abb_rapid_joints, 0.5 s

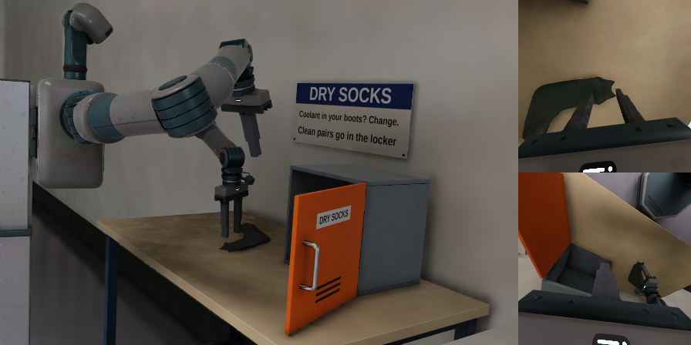R joints 110 77 -79 130 -77 89 -154, 475 -353 1183, 35 19 -92, -50 87 -1, 0. L joints 91 17 -110 101 -97 72 26, 576 38 866, 6 4 -100, -85 -52 -7, 54. Torso joints 730. Base. Camera -91 -1630 1308, 41 90 -13, 91 -41 6
T_ROB_R: MoveAbsJ [110.3,77.0,-79.2,130.1,-77.1,88.7,-154.3], vmax, fine, tool0;
T_ROB_R: g_MoveTo 0.0;
T_ROB_L: MoveAbsJ [91.1,17.4,-110.5,100.7,-97.0,71.9,26.2], vmax, fine, tool0;
T_ROB_L: g_MoveTo 54.3;
Set_torso [730.0];
Set_base [0.0,0.0,0.0];

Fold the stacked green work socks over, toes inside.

T_ROB_L: MoveAbsJ [87.1,17.0,-113.2,99.2,-101.0,68.4,28.9], vmax, fine, tool0;
Set_base [0.0,0.1,0.0];
